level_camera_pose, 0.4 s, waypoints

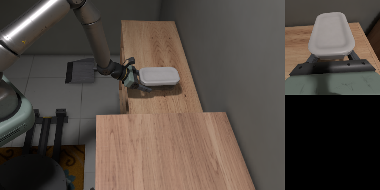R 100 928 954, 85 50 13, 15 0 -99, 83. Base. Camera 1662, 6 73 68, 100 -8 0
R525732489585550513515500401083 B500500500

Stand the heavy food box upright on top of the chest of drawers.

R528696481587549505505500400073
